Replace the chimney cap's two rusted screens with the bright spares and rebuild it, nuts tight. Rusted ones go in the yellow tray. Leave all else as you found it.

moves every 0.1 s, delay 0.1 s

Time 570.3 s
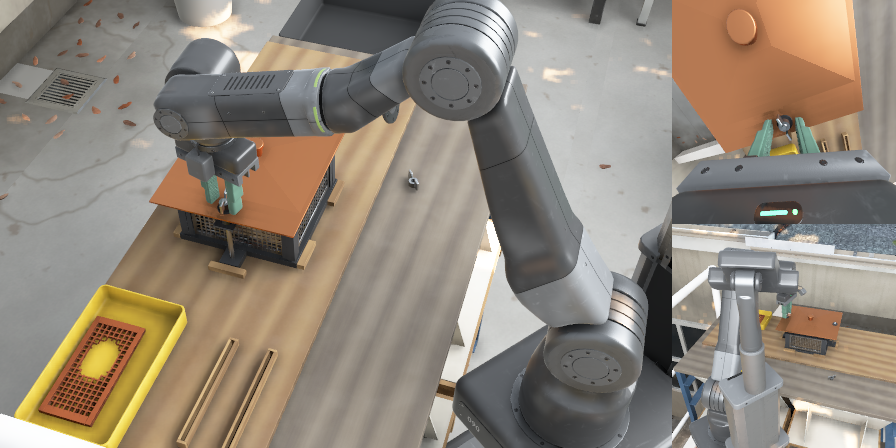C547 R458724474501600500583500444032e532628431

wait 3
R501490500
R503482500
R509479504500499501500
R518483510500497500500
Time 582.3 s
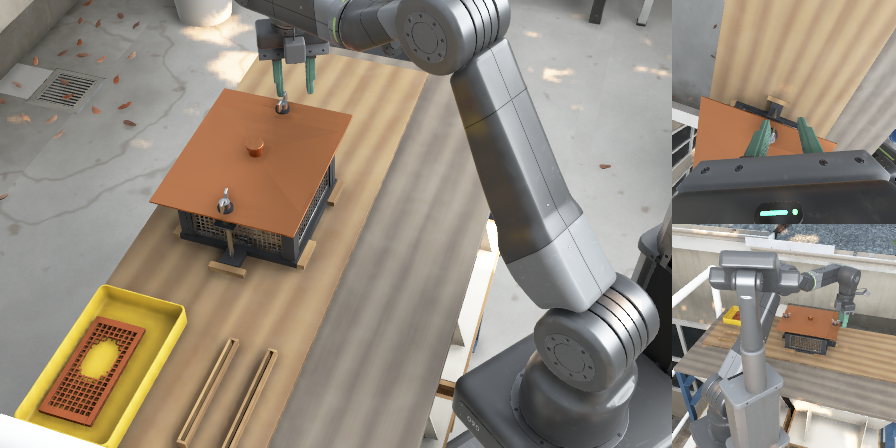C547 R484722536500600500599500516038e535638462

R510500477500487500500
R500500475500487500500
R489499481500487500500
R481499490500488500500
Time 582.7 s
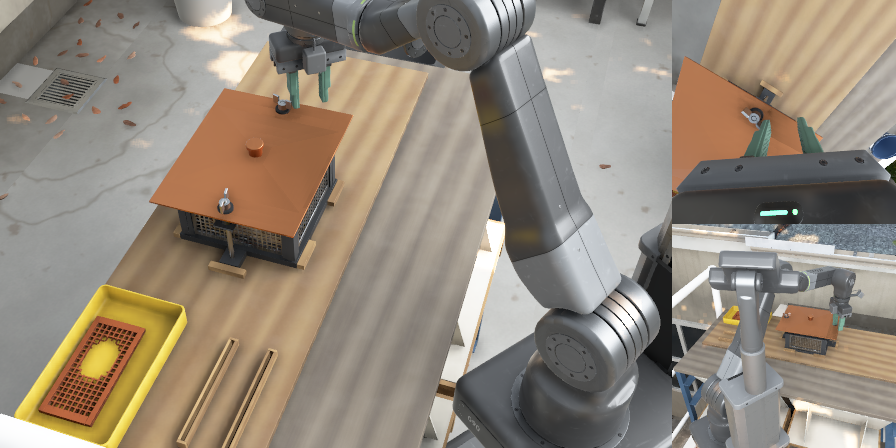C547 R489722528500600500594500534038e539632456

R477500502500488500500
R477500513500487500500
R482500522500487500500
R491500527500488500500
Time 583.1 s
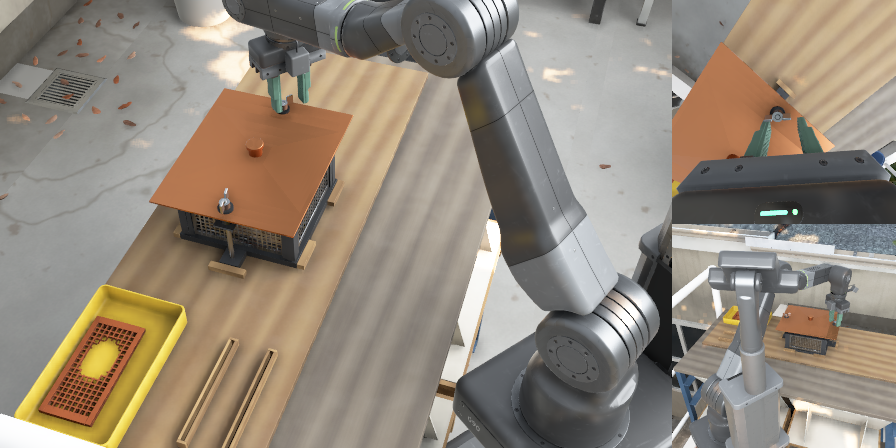C547 R480722529500600500586500552038e534636458

R503500524500488500500
R514499517500488500500
R521499506501488500500
R524499496501487500500
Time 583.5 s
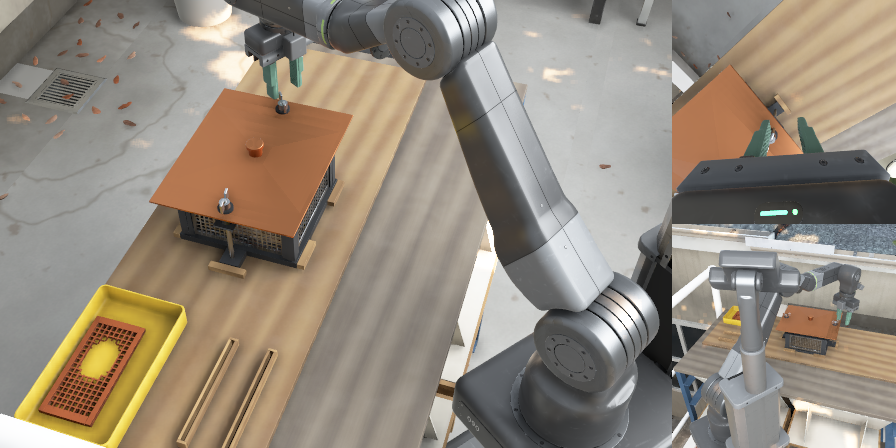C547 R479722539500600500575500567038e531641465

R520499485500487500500
R513499479500488500500
R500499478500488500500
R489500481500487500500
